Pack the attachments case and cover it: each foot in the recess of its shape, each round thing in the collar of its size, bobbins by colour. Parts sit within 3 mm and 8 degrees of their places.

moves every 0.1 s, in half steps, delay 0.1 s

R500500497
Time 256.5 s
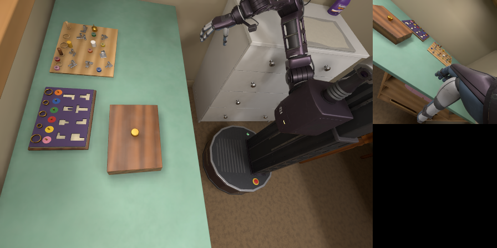C561 R559626412500600500400500499081t513490603i518589604m503590605r489590602l476588586e636594453

Rm500499500
Ri498500500m500484499r500491501l500498501
R502498499i496500500m500463488r500464495l502480506
Ri496500500m501453468r502446473l505455497
Ri497500500m502465463r502457456l506449473
Rr502480463l503468461
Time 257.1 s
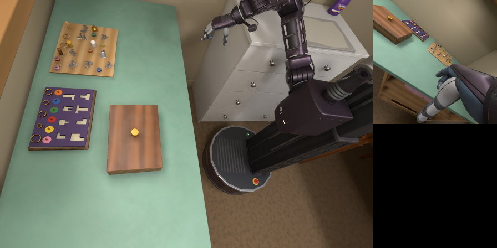C561 R559626412500600500400500499064t513490603i514589604m504545584r490543587l479554589e636594453

Rl502489471
Rm500499494l501499488
Rr500500496l501500495
R500494497m500500497r500501497l500501497
R500482497r500501497l500501497e501482502
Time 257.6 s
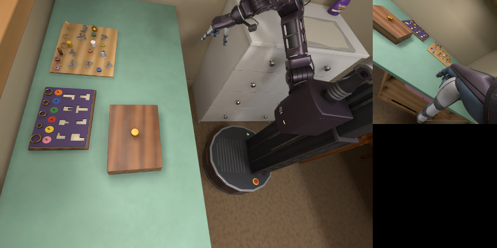C561 R559626412500600500400500499061t513489603i513589604m505537563r491533557l482532552e636594453

R502464499l500500499e501464502
R502448499e501452502
R502442499e500450500
R500444497e500450500
R500446497e500452500
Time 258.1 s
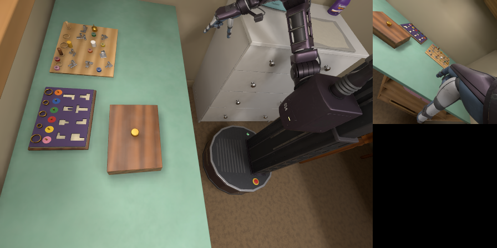C561 R559615412500600500400500499061t513489603i513589604m505537563r492534556l482533550e636586453

R500452497e500454500
R500466497e501460504
R500482497e501476504
R502496499
hold
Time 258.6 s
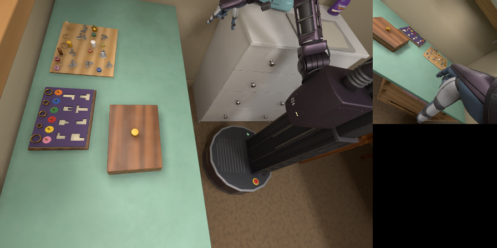C561 R559607412500600500400500499061t513489603i513589604m505537563r492534556l482533550e635575453

hold
hold
hold
B504502500
B511506499
B519511498
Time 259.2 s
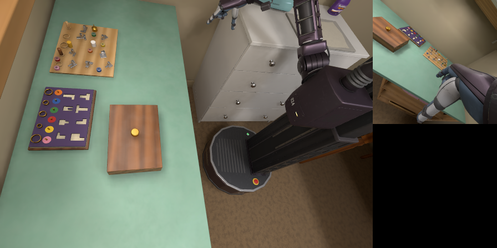C561 R559607412500600500400500499061t513489603i513589604m505537563r492534556l482533550e635575453

B527516497
B535520497
B541524496
B547527495
B552530494
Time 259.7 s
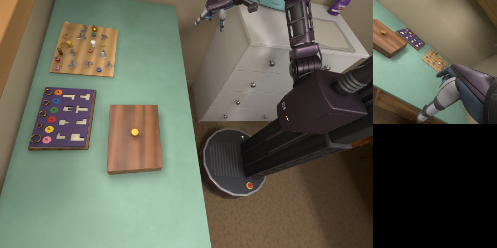C561 R545607404500600500400500500061t513489603i513589604m505537563r492534556l482533550e621575444

B556533494
B559534495
B561535494
B563536494
B562536494
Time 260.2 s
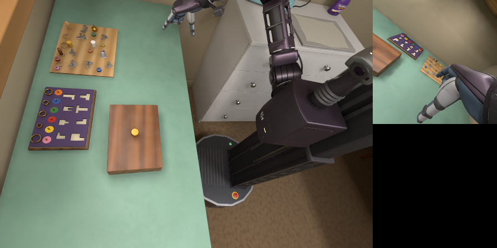C561 R516607389500600500400500502061t513489603i513589604m505537563r492534556l482533550e593575428

B561535494
B558534494
B555532494
B550529495
B546526496
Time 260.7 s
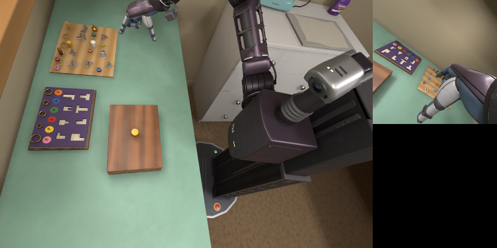C561 R485607374500600500400500504061t513489603i513589604m505537563r492534556l482533550e563575412

B539523496
B533519497
B525515498
B518510498
B509506499
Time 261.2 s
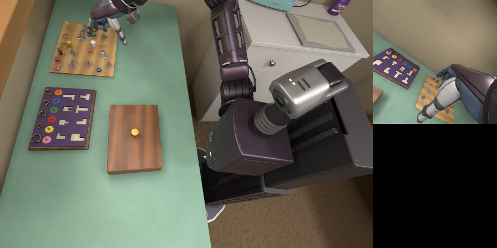C561 R466607365500600500400500505061t513489603i513589604m505537563r492534556l482533550e545575402

B507503499
B515504498
B531507496
B544510495
B550512494
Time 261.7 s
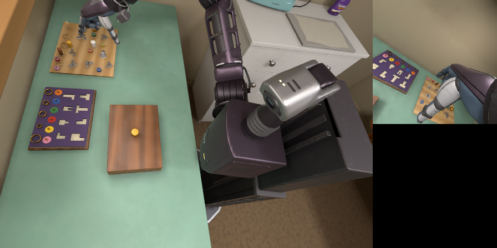C561 R460606364499600500400499506061t513489603i513589604m505537563r492534556l482533550e537575400

B549512494
B540510495
B525506497
hold
hold
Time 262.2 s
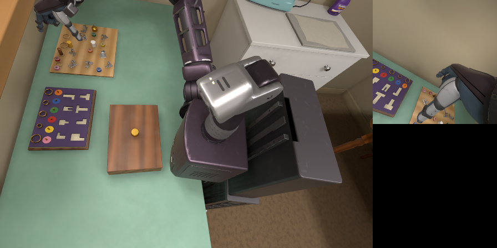C561 R435608362501600500400501508061t513489603i513589604m505537563r492534556l482533550e516575397

hold
hold
hold
hold
hold
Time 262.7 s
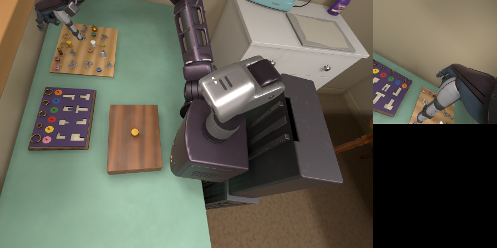C561 R436607362500600500400500508061t513489603i513589604m505537563r492534556l482533550e516575397

R499492513t500502501i500498501
R494486532t500512501i500489501
R488486558504500499500
R482492575507498500500t500513500i500487500
R481500586507498500500t500511500i500488500
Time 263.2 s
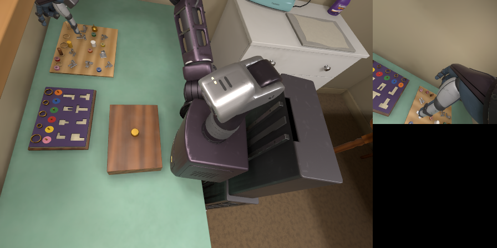C561 R435605369500600501400500508046t513499605i513579605m505537563r492534556l482533550e517577398

R480506589507500500500t500512500i500487500e503516510
R482510587510500500500t500513500i500487500
R482512587513500501500t500510500i500488500
R482518585510498500500t500508500i500493500
R481522586510498500500t500508500i500495500
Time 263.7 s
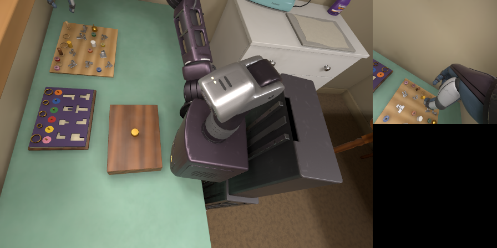C561 R430607391501600508400500507020t513516605i513561605m505537563r492534556l482533550e516581400

R481528586510498500500t500502499i500495499
R481530583510500500500t501514496i502483495m500500498r500500498l500500498
R482536580510500500500t500505499i500495499m500500499r500500499l500500499
R484540576510500500500t501516495i502487495m500500498r500500498l500500499
R485546575510498500500t500499501i500503502m500500501r500500501l500500501
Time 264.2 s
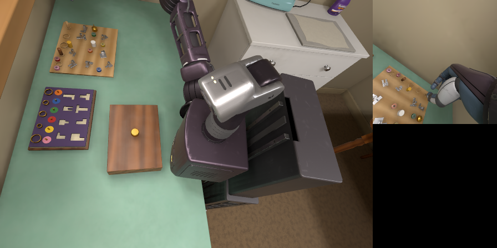C561 R426614413501599515400500506000t513529603i514546603m505537561r492534554l482533549e513587402

R486552572510498500500t499494502i498508503
R485558568510498500500t499491503i498511503
R486562562511500502500
R487568557511500502500
R490574551510500500500
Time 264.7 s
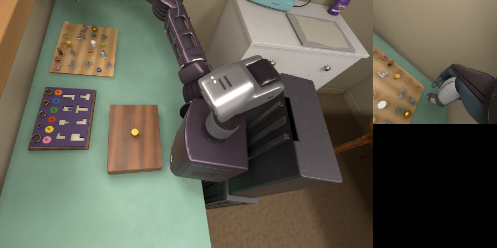C561 R422628432501597523400500504008t512525604i513554605m505537562r492534555l482533550e507594402

R492580543510498500500
R491582536510498500500
R496584528510500500500
R495586521510500500500e486538498
R499586513508498501500e488534501
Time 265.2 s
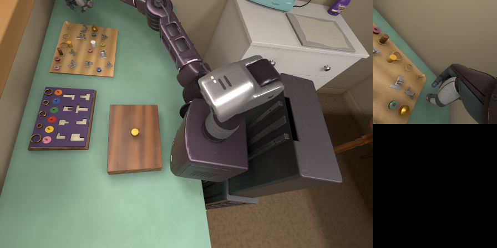C561 R419648443501595530400500503009t512524604i513555605m505537562r492534555l482533550e502605402

R499578506
R501560502
R502540499
R500522497
R502512496
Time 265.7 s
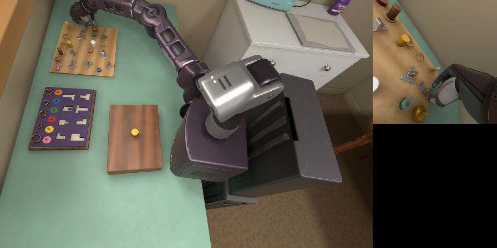C561 R419666445501594534400500503009t512524604i513555605m505537562r492534555l482533550e500612401

R502506496
hold
hold
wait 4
R502496496
R504496495
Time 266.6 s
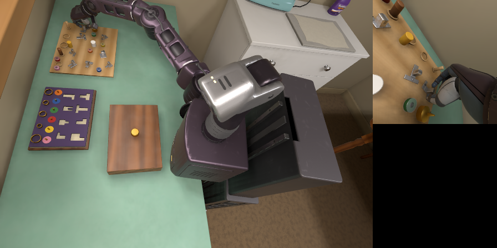C561 R419668445501594534400500503009t512524604i513555605m505537562r492534555l482533550e500613401

R505496496
hold
hold
hold
R502498499502502499500t500505500i500496500
R503496500
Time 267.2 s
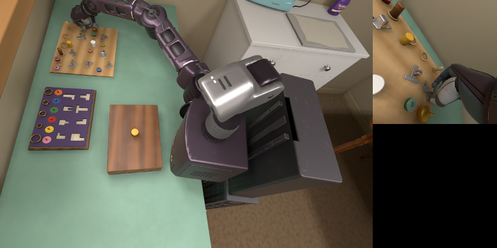C561 R419668445501594534400500503009t512524604i513555605m505537562r492534555l482533550e500613402

Rt500505500
Rt500505500i500496500
Rt500504500i500496500
Ri500496500
Rt500503499i500498499m500500499
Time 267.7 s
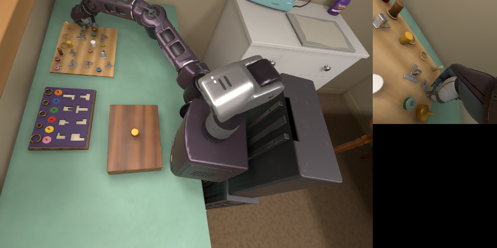C561 R419667445501594534400500503001t512530605i513550606m505537562r492534555l482533550e500613402

Rm500500498r500500498l501500499
R500488497l501501498
R501474492500498500500m500500498
R504462472500492500500
R509460451500482500500
R510464436501472502500
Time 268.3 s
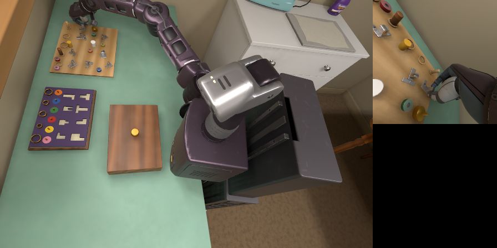C561 R419662442500594534400500500001t512530605i513550605m505537560r492534553l482534548e502610402

R510472426500464500500
R510480421500458500500
R511484420500456500500
R511486420500456500500
R510488419499456498500
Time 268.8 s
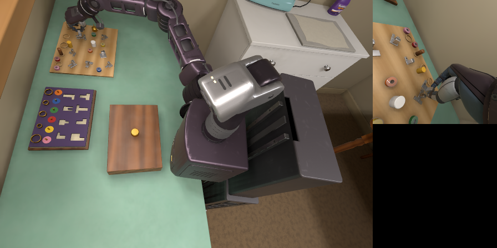C561 R421657424489594533405500468001t512530605i513550605m505537560r492534553l482534548e511607407

R508492420499456498500
R508494420497456500500
R511494420498458501500
R511494420500458500500
R511496420500456500500
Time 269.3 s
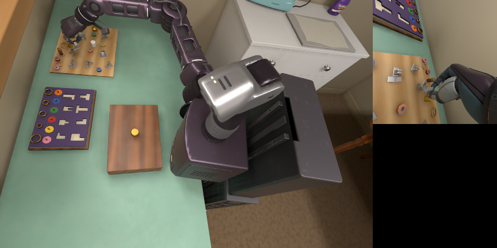C561 R423655404477594527423500436001t512530605i513550605m505537560r492534553l482534548e515608408

R508498420499456498500
R510500421499458498500e486500495
R508500420499458498500e483498493
R508500420500456500500e479496491
R508502423498456501500
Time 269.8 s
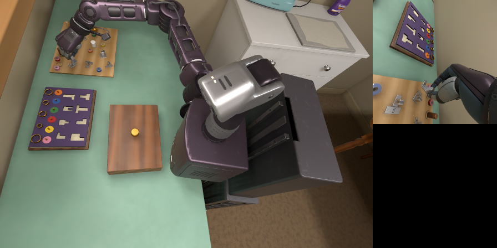C561 R424655385470594517452501412001t512530605i513550605m505537560r492534553l482534548e512609408

R508504423498458501500
R508504423499458498500
R510506421500458500500
R508508423500458500500
R509514424500460500500e463504480
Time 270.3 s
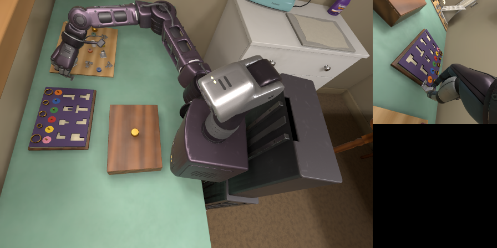C561 R426656365465594505487500401001t512530605i513550605m505537560r492534553l482534548e506609404

R507516428499466498500e465502479
R506520441500476500500e473502483
R504524458500486500500
R504520478
R503514490
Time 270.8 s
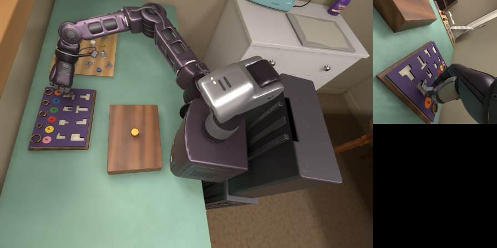C561 R427661351466594497510500400001t512530605i513550605m505537560r492534553l482534548e498610400

hold
R502502499
hold
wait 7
R500498500499502498500
R500500503498504497500
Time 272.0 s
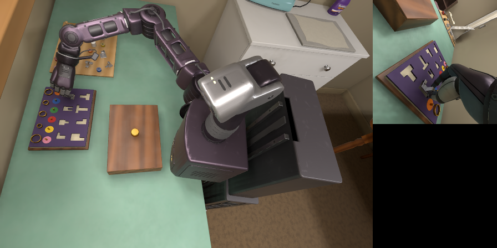C561 R427663350466594497510500400001t512530605i513550605m505537560r492534553l482534548e497611400

R500500503499502496500
R501502502
R502502499500500500500
hold
R503502498
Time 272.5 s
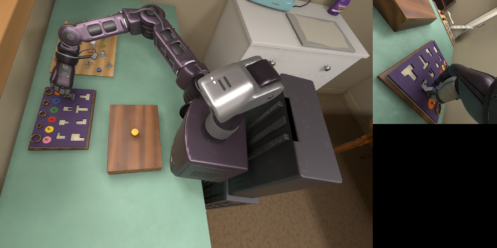C561 R427663351468595496508499400001t512530605i513550605m505537560r492534553l482534548e497612400

R500504497
R500506497
R502504499
R502502499
R502500499
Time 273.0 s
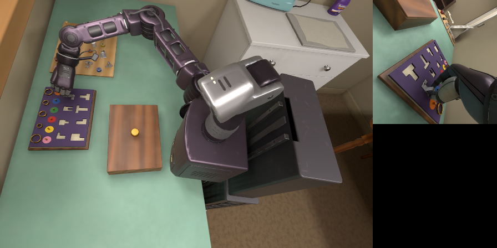C561 R427665351468595496508499400001t512530605i513550605m505537560r492534553l482534548e497612400

hold
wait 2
R502500499t500501500i500499500
Rt501500500i500499500
Rt500498500i500502500
Rt500496500i500504500
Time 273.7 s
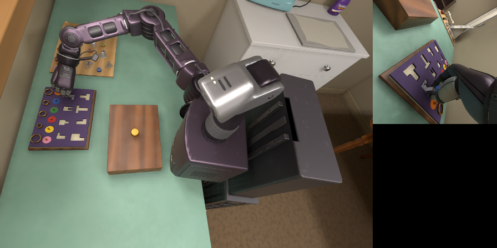C561 R427665351468594496508499400001t513530605i513551606m505537560r492534553l482534548e497612400

Rt500496500i500505500
R500496497t500495500i500502500m500500501r500500501
R502482499t500497500m500500502l500500501
R502464503i499500500r500500502
R507454527500504500500
